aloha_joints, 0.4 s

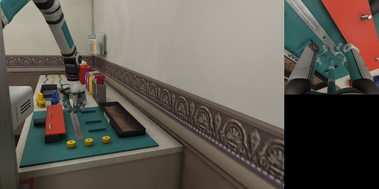R joints 17 46 93 0 41 -28, 612 -163 68, 0 0 -100, 98 20 0, 30, tips 0 -23 146, 21 -7 146, 13 19 146, -13 18 147, -22 -7 146. Torso joints 739. Camera -502 -309 411, 96 -17 -23, -17 -99 3
[0.289, 0.805, 1.629, 0.002, 0.707, -0.491, 0.19, 0.000, -0.023, 0.146, 0.021, -0.007, 0.146, 0.013, 0.019, 0.146, -0.013, 0.018, 0.147, -0.022, -0.007, 0.146, 0.739]

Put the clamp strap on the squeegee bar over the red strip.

[0.286, 0.827, 1.622, 0.001, 0.694, -0.488, 0.19, 0.000, -0.024, 0.146, 0.022, -0.007, 0.146, 0.014, 0.018, 0.147, -0.014, 0.019, 0.147, -0.021, -0.007, 0.146, 0.739]
